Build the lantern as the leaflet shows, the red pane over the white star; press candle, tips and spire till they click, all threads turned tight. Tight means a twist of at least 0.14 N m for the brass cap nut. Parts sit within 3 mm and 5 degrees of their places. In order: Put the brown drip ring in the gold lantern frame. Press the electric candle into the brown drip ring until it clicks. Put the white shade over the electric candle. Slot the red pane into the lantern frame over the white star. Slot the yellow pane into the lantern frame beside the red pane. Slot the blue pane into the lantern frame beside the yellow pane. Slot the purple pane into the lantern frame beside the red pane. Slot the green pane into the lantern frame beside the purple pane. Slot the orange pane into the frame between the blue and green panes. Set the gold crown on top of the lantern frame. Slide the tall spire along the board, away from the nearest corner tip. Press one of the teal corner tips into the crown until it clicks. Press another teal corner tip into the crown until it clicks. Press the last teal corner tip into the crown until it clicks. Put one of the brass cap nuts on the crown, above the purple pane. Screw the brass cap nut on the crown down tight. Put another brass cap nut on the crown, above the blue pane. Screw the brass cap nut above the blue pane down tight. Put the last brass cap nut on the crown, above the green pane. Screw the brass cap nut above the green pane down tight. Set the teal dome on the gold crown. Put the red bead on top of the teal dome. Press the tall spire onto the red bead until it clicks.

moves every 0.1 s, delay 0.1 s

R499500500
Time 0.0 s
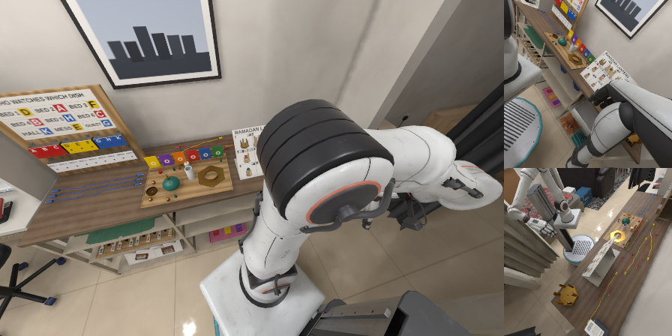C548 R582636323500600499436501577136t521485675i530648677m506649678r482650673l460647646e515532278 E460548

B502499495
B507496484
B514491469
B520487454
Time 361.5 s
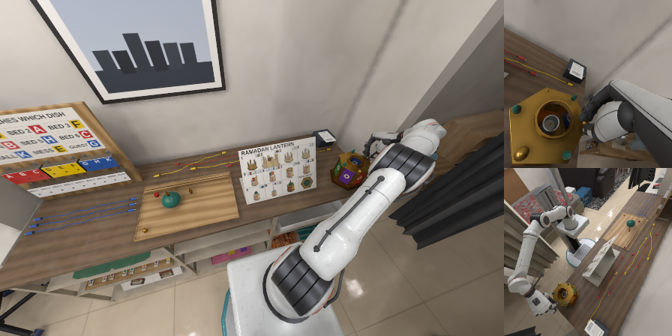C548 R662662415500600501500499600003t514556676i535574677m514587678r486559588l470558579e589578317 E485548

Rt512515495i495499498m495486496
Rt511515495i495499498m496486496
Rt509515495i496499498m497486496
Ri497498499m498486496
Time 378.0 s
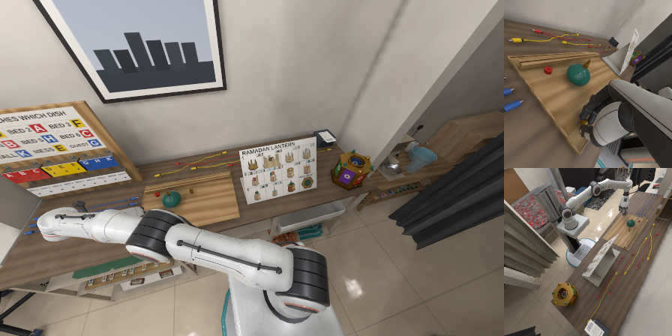C548 R373692330500600501583499556008t520550676i534580678m508580677r486557586l470557577e446599286 E485548

R536469521500498500500r499501496l500501497
R541465524500497499500
R545463527500497499500
R547462528500497499500r500502498l500501499
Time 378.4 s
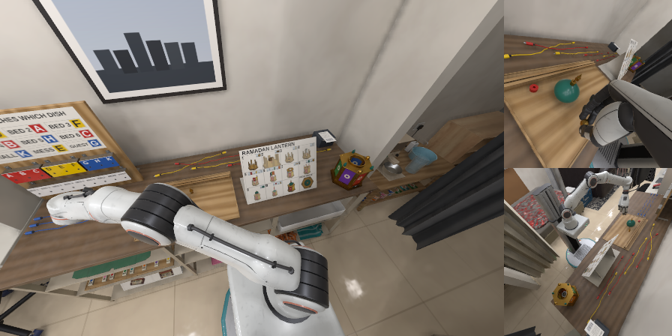C548 R387679339499600501580500559008t521550676i534580678m509580677r486558581l469559573e456576288 E485548

R546462527500497499500
R547463527500497498500
R547465526501497498500r499502499
R550467526501497499500
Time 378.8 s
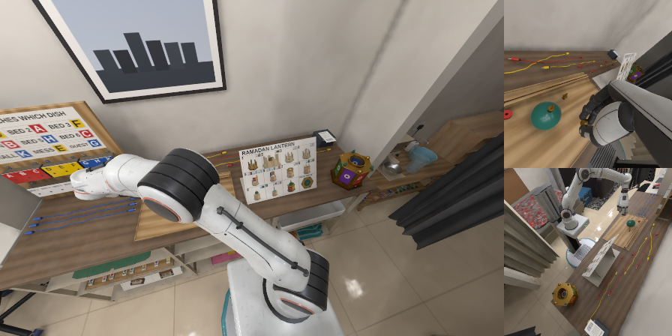C548 R407663351499600500577501563008t521550676i534580678m509580677r486560580l469560572e473557291 E485548

R553468525501497499500
R554471525501497498500
R554474524501497498500
R557476522500497499500
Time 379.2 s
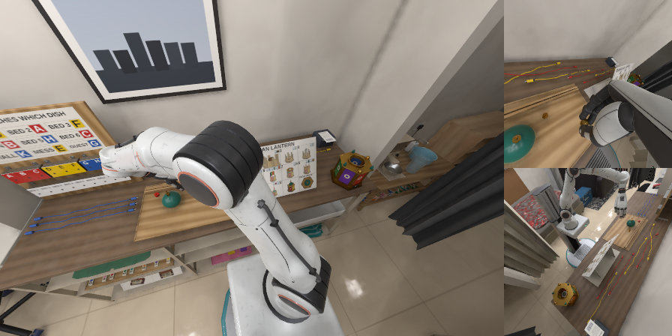C548 R429650362499600500574500567008t521550676i534580678m509580677r485561579l469560572e491544289 E485548

R558478520500497499500
R560480520501497499500
R559484518501497499500
R561487517501497498500
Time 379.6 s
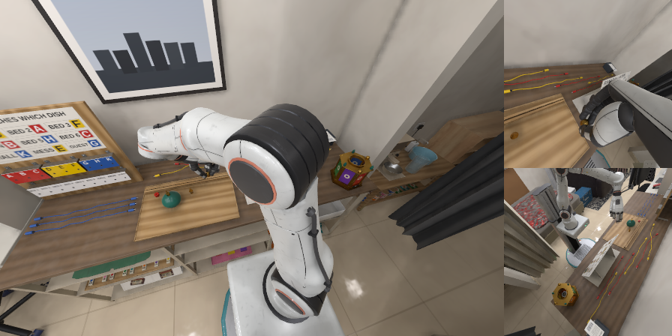C548 R454641371499600500570501571008t521550676i534580678m509580677r485561579l469560572e509536284 E485548

R561489516501497498500
R562490515501498499500
R563490515501498499500
R562490515501497499500
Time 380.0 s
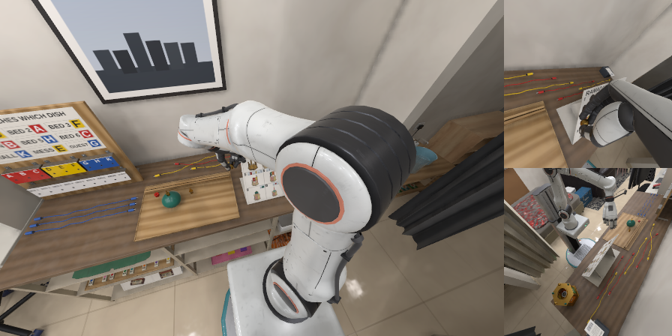C548 R480637378499600500567501574008t521550676i534580678m509580677r485561579l469560572e523533276 E485548

R563490516501497499500
R562491515501497498500
R562491515502497498500
R564490515502497499500
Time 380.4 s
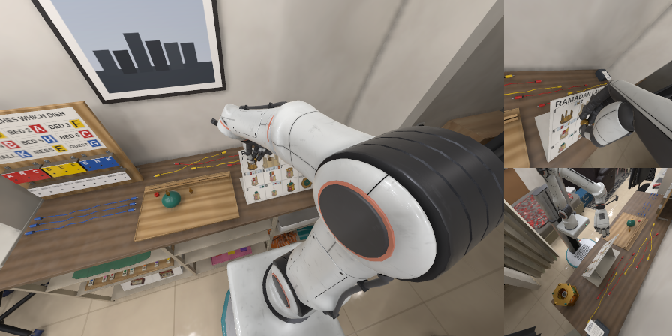C548 R507633385499600499563501578008t521550676i534580678m509580677r485561579l469560572e530532267 E485548

R563490516501497499500
R563492516501498498500
R562493517502498498500
R563496517502497499500
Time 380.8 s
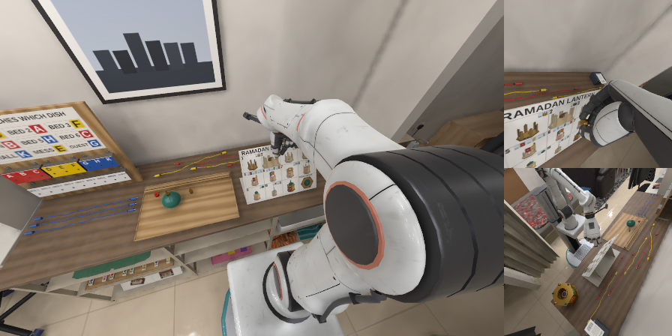C548 R534630391499600499559501581008t521550676i534580678m509580677r485561579l469560572e530532264 E485548

R562499517501497499500
R563502518501497498500
R562506519502497498500
R562509519502498498500
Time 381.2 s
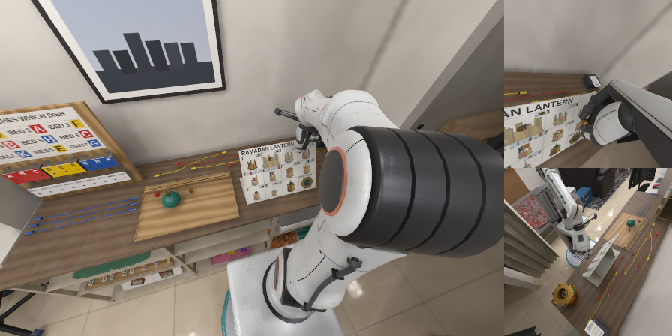C548 R561630398499600499554501584008t521550676i534580678m509580677r485561579l469560572e530532272 E485548

R561512520501498498500
R559515520501497499500
R560519520502497499500
R559521520502497498500
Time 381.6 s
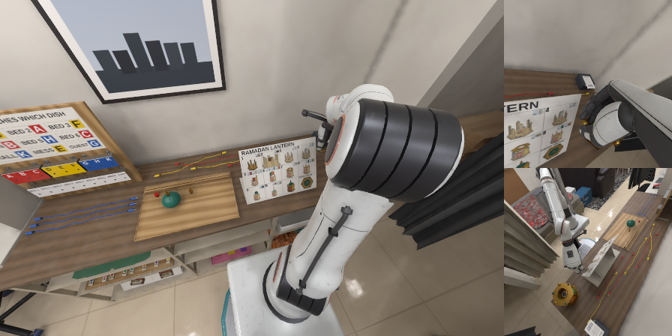C548 R587635406498600499550501586008t521550676i534580678m509580677r485561579l469560572e537534287 E485548

R558523521502497498500
R557523521502497499500
R555523519502498499500
R552523518502498498500
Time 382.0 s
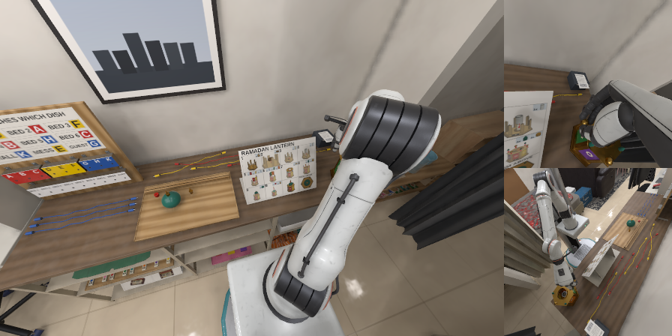C548 R612645415499600500546501589008t521550676i534580678m509580677r485561579l469560572e551542302 E485548

R541522515502498498500
R523522509
R509518504
R502509501
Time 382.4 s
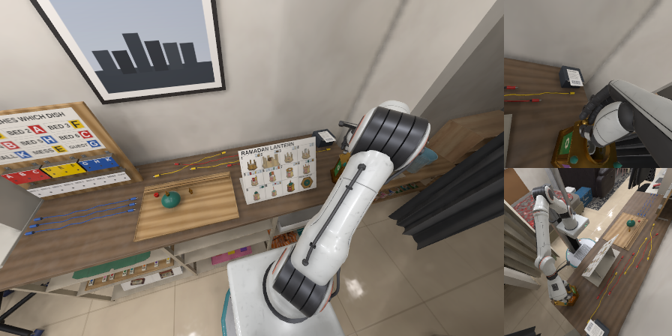C548 R629655421499600500543501590008t521550676i534580678m509580677r485561579l469560572e562552312 E485548

R500501499501500499500
hold
hold
R499499500
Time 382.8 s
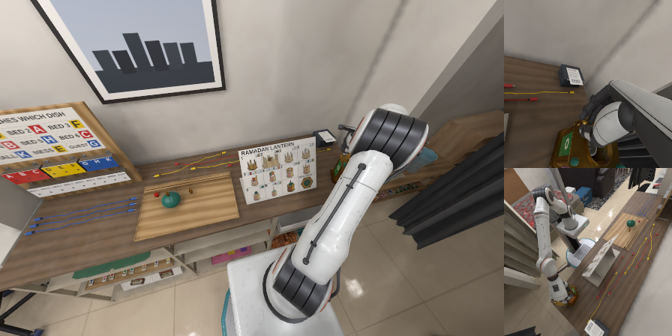C548 R630658422500600501543499590008t521550676i534580678m509580677r485561579l469560572e563553313 E485548

hold
R498501500
R498503500
R497504500
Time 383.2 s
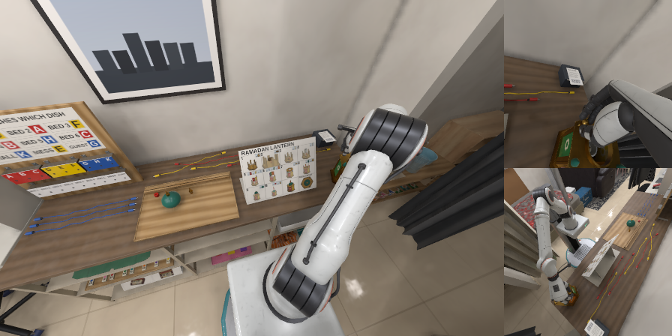C548 R630659422500600501543499590008t521550676i534580678m509580677r485561579l469560572e563553313 E485548

R497504500
R497504500
R498504500
R499504499
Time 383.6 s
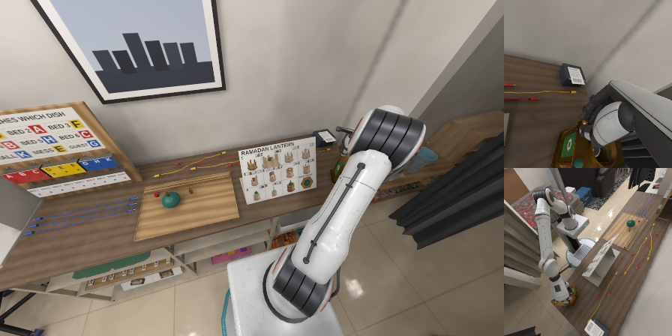C548 R629661423500600501543499590008t521550676i534580678m509580677r485561579l469560572e563554314 E485548

R499504499i497490496m500495498
R499504499
hold
R499499499
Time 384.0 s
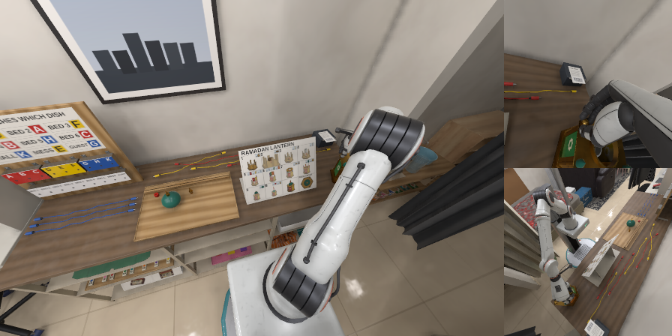C548 R629662422500600501543499590008t520550676i534580678m509580677r485561579l469560572e564554315 E485548

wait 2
Rt501512497i498493498r500500501l500500501
Rt500498500i502501500m497502500r500499502l500499502
Rt500495500i504503500m497504500r500499503l501499503
Rt497496500i505500500m499505500r500499503l501499503
Rt494499500i505497500m504505500r500500503
Rt491502500i504493500m507505500r500500502l501500502
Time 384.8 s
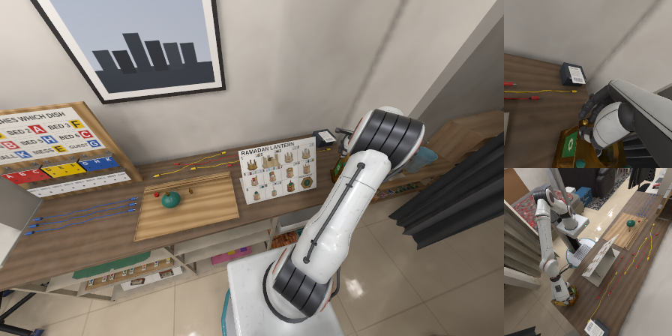C548 R629663422500600501543499590016t518546676i539581678m507585677r486560583l469559576e564554315 E485548

Rt493502500m506504500r500500502
Rt498506499i499494499m504499499l501500502
Rt504513498i494493498m501492498
Rt508518496i492491497m499487497r500499501
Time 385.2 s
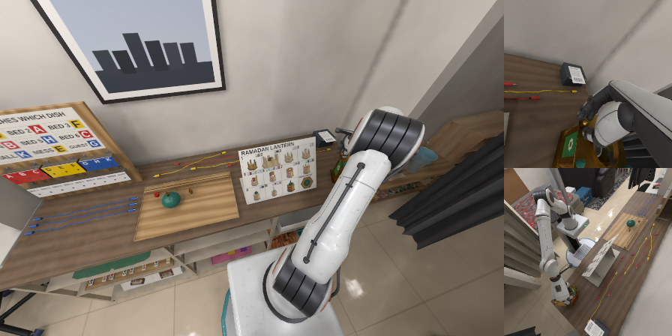C548 R629663422500600501543499590009t511550676i541573678m514588677r486560586l469559578e564554315 E485548

Rt511514497i495496499m498487496
Rt511514497i496497499r500500501
Rt511515496m496488496
R499499499t510516495i496496497m495488496l500500501
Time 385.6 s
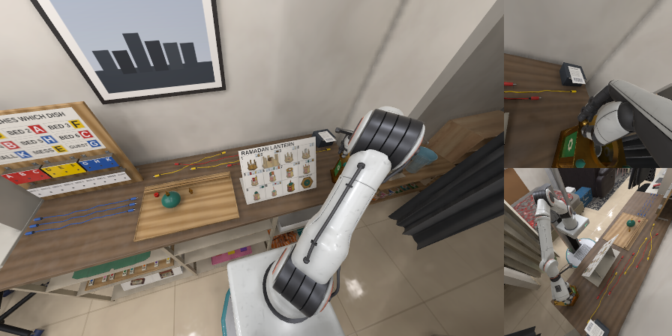C548 R629662423500600501543499590007t515551677i537575679m515584677r486559587l469559578e564554315 E485548

Rt510517494i495496496m495488496
Rt509517494i494495496m496488496
Rt508518494i494494497m496488497
Ri495493497m497488498r500500501
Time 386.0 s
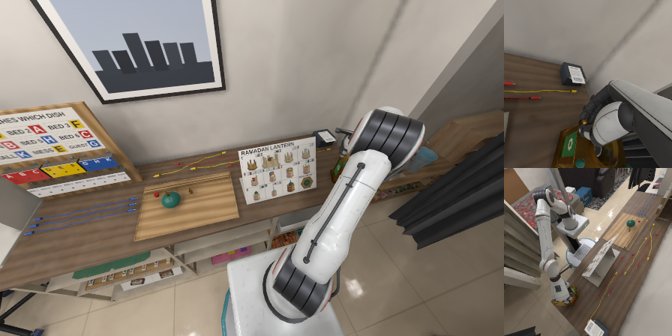C548 R629663422500600501543499590008t523550677i533581678m509579677r486560587l469559579e564554315 E485548

Rt504519494i496492496m498489497
Rt502501499i498501499m498499500
Rt502498499i501503499m496501500
Rt502496500i502504500m496502501
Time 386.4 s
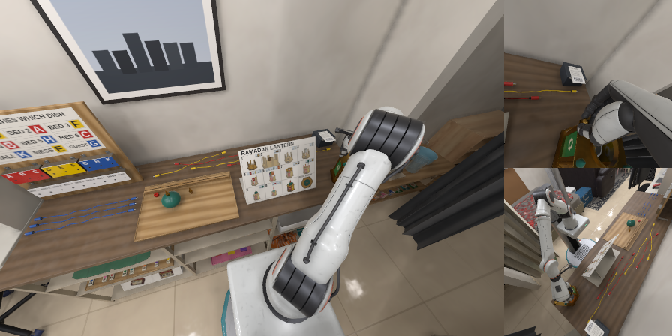C548 R629663422500600501543499590008t527550677i529585678m505575677r486559588l469559579e564554315 E485548

Rt499497500i504501500m498504500
Rt492497500i507497500m503508500
Rt486499500i510491500m508511500
Rt485502500i507489500m511510500
